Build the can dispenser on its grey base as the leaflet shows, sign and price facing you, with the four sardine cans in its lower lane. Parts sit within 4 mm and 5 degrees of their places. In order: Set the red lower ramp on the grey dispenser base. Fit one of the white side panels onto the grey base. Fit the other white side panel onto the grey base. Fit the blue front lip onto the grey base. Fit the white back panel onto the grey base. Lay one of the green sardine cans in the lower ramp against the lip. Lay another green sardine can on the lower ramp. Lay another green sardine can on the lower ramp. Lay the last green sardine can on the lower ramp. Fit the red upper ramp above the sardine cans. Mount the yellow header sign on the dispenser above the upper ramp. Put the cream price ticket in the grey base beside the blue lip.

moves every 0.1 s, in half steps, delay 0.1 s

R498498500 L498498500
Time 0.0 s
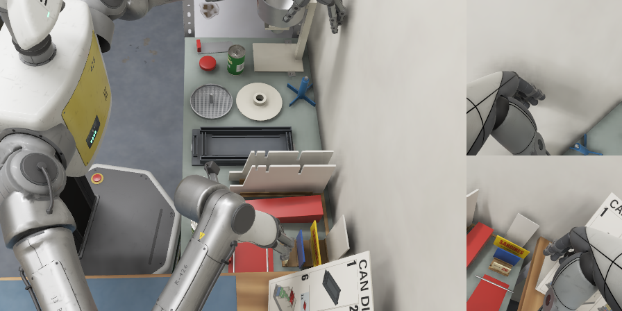C560 R524731336500600500599500488104t509490633i525612635m507613635r489613631e463695261 L559709471500600500401500511104t509510633i525388635m506387635r489387631e500724522

R498494500 L498494500
R498486500e502490502 L498486500e500488498
R498474500e502476502 L498474500e500476500
R496462500e502466502 L496460500e500464500
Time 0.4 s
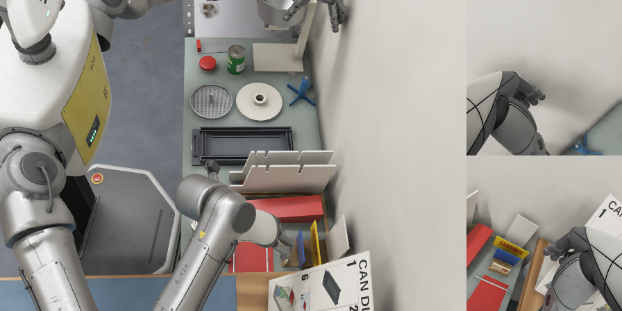C560 R525729336500600500599500488104t509490633i525612635m507613635r489613631e463694261 L559707471500600500401500511104t509510633i525388635m506387635r489387631e500723522

R496452500e502458502 L496452500e504456498
R498444500e504454502 L498444500e506450496
R498450500e504456502 L498450502e504454498
R498458502e502462502 L498458502e500460498
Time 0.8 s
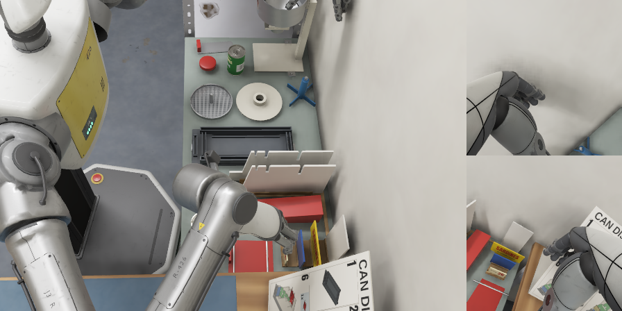C560 R524719336500600500599500488104t509490633i525612635m507613635r489613631e464685261 L559697471500600500401500511104t509510633i525388635m506387635r489387631e500714522

R498456502e502460502 L498456500e500458498
R498454500e502456502 L498452500e502454498
R498454500e502458500 L496454500e502456498
R498458500e502462500 L496458500e500460498
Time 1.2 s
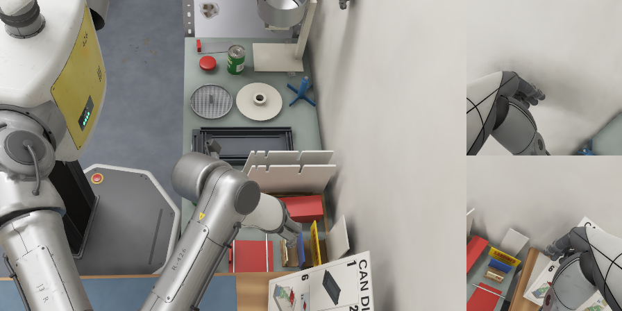C560 R525710336500600500599500488104t509490633i525612635m507613635r489613631e464676261 L559688471500600500401500511104t509510633i525388635m506387635r489387631e500705522

R498454500e502460502 L498454500e500456498
R498452500e502456500 L498452500e502454498
R496454500e502458500 L498454500e502456498
R496458500e502460502 L496456500e500458498
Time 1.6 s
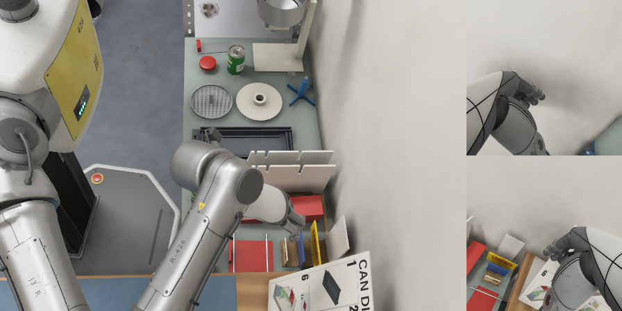C560 R525701336500600500599500488104t509490633i525612635m507613635r489613631e464667261 L559679471500600500401500511104t509510633i525388635m506387635r489387631e500695522

R498456500e502460502 L498456500e500458500
R498456500e502460502 L498456500e500458498
R498460500e502460502 L498460500e498462500
R498468502e500464500 L496468500e496466500
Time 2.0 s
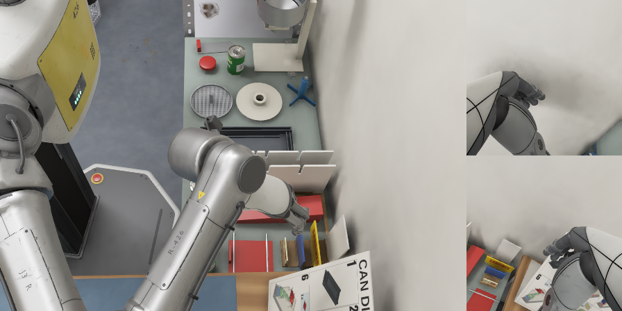C560 R525692336500600500599500488104t509490633i525612635m507613635r489613631e464658261 L559670471500600500401500511104t509510633i525388635m506387635r489387631e500686522

R498480502 L496480502e496480500
hold
R498498500 L498498500
hold
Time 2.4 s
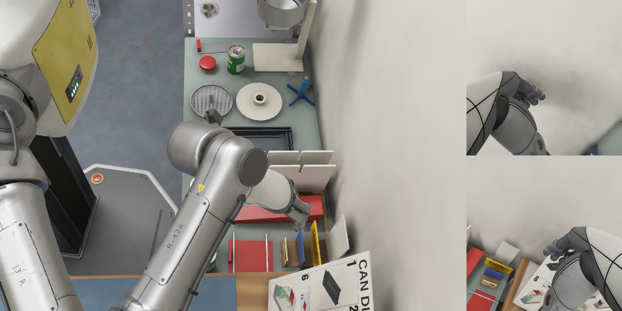C560 R525689336500600500599500488104t509490633i525612635m507613635r489613631e463653261 L558667471500600500401500511104t509510633i525388635m506387635r489387631e499682522

hold
hold
hold
L496502496502506500500
L492514490504516504500
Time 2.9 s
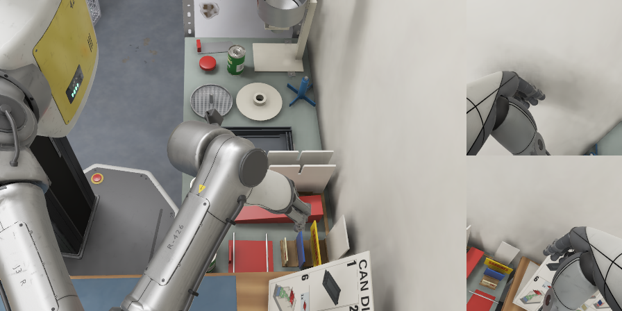C560 R525689336500600500599500488104t509490633i525612635m507613635r489613631e463653261 L559667471500600500401500511104t509510633i525388635m506387635r489387631e500682522

L486528482508528506500
L481540474510540508500
L473552463510554510500
L463564455510568512500e486518506
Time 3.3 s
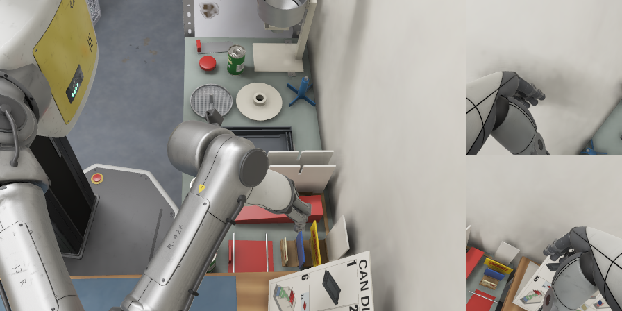C560 R525689336500600500599500488104t509490633i525612635m507613635r489613631e463653261 L556672467496600506405495530104t509510633i525388635m506387635r489387631e498684522

L453572451510578512500e482520508
L445576447506586512500e480524506
L435580441498594510500e476530505
L423584436490600510500e474534505
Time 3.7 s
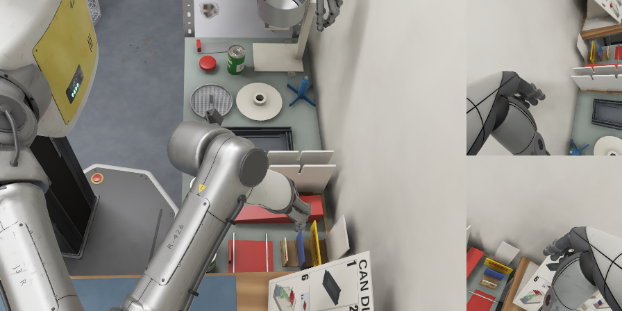C560 R525689336500600500599500488104t509490633i525612635m507613635r489613631e463653261 L548687458494599516435484574104t509510633i525388635m506387635r489387631e495688523

L411582434482602508500e472534505
L402574432470602505500e468534505
L394564430460598503500e466534507
L386556429450592501500e464536507
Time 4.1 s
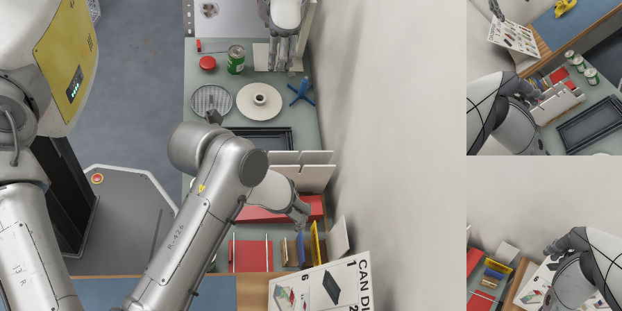C560 R525689336500600500599500488104t509490633i525612635m507613635r489613631e463653261 L531704444499600508502492600104t509510633i525388635m506387635r489387631e489695525

L377542437440584501500e462536507
L492494510498500498500 B500500500
hold
hold
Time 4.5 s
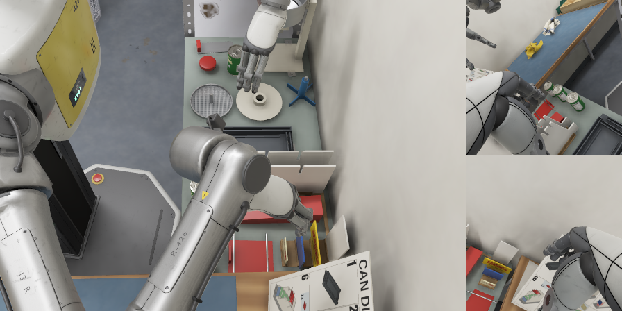C560 R525689335499600500599501488104t509490633i525612635m507613635r489613631e463652261 L521710434499600494533506594104t509510633i525388635m507387635r489387631e486698525

L494500510
R494496508
L494498508
Le506512484
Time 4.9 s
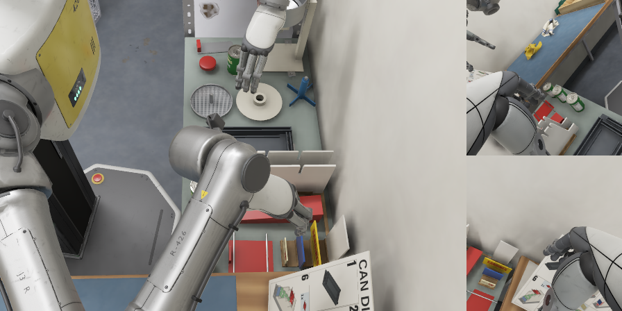C560 R525689335499600500599501488104t509490633i525612635m507613635r489613631e463652261 L521710434499600493533507594104t509510633i525388635m507387635r489387631e486698525

Le504522478
hold
L496500508500500500500e505528472
L494498506e508500492
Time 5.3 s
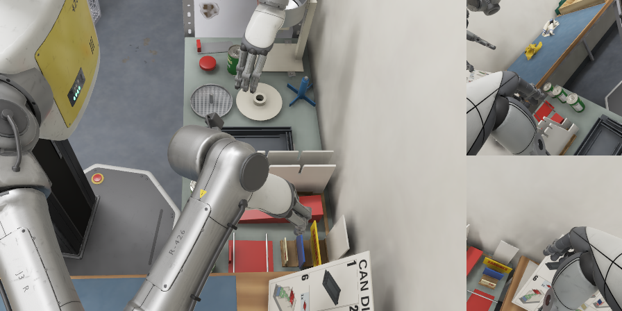C560 R525689335500600500599500488104t509490633i525612635m507613635r489613631e463653261 L521709434499600493533507594104t509510633i525388635m507387635r489387631e486698525

hold
R500500498 L500500498500500500500 B500500500
hold
hold
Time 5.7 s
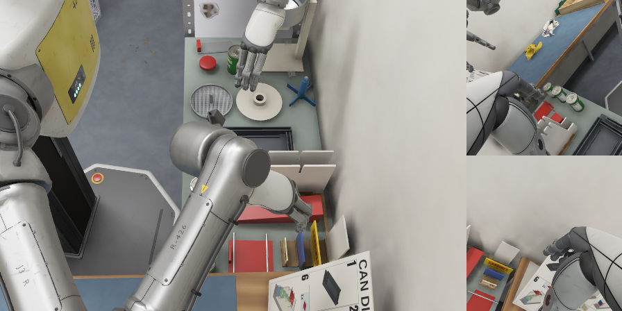C560 R525689336500600500599500488104t509490633i525612635m507613635r489613631e463653261 L520710435499600492533507594104t509510633i525388635m507387635r489387631e486701523

hold
hold
L500500500
L494498490500504500500
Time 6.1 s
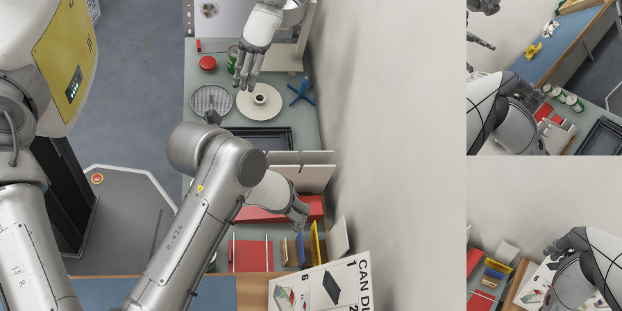C560 R524689336500600500599500488104t509490633i525612635m507613635r489613631e463653261 L520709435499600492533507594104t509510633i525388635m507387635r489387631e486701523

L489498476500508500500
L483498458500514500500
L477498445500518500500
L471498437500520500500
